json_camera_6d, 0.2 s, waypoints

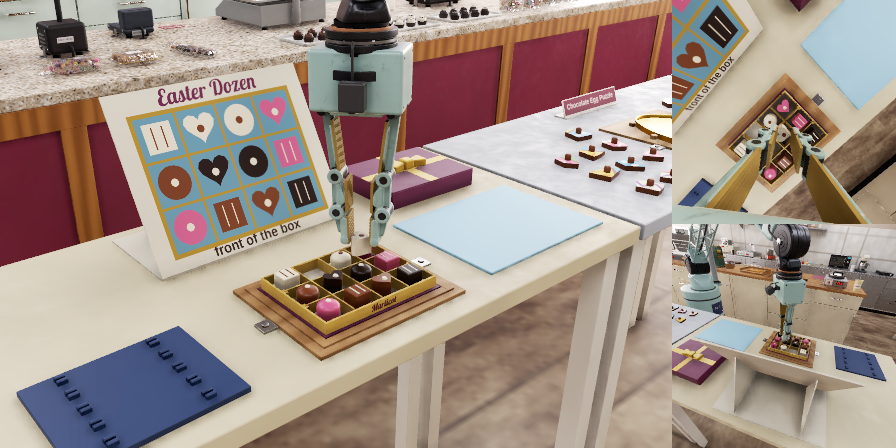R 35 1 974, 1 92 38, 97 8 -23, 26. Base. Camera 503, 0 -91 -42
{"arm": {"position": [0.035, 0.001, 0.974], "rotation": [0.246, -0.374, 0.894, 0.969, 0.081, -0.232], "gripper": 0.026}, "base": [0.000, 0.000, 0.000]}

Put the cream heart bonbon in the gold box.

{"arm": {"position": [-0.005, 0.006, 0.965], "rotation": [0.702, -0.296, 0.648, 0.713, 0.290, -0.639], "gripper": 0.027}, "base": [0.000, 0.000, 0.000]}
